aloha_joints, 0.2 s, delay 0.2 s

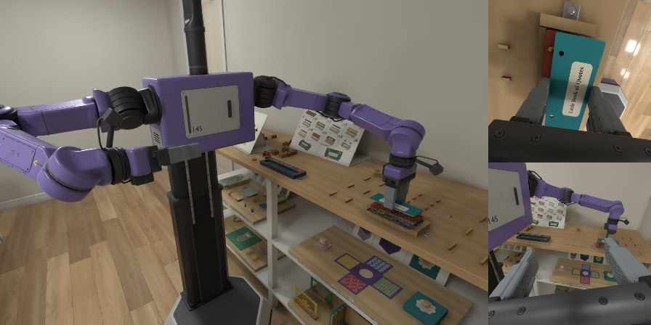R joints 136 89 35 117 150 86 -135, 371 -202 327, -18 98 -7, 95 19 23, 94. L joints 64 61 108 83 47 101 -10, 540 397 75, -1 0 -100, 1 -100 0, 55. Torso joints 827. Base. Camera 917 -387 505, -79 50 -35, 55 84 -5
[1.110, 1.069, 1.891, 1.454, 0.820, 1.763, -0.177, 0.58, 2.381, 1.555, 0.608, 2.045, 2.621, 1.493, -2.362, 1.00, 0.827, 0.000, 0.000, 0.000]

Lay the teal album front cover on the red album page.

[1.107, 1.076, 1.891, 1.444, 0.827, 1.756, -0.189, 0.48, 2.381, 1.554, 0.608, 2.045, 2.621, 1.493, -2.362, 1.00, 0.827, 0.000, 0.000, 0.000]
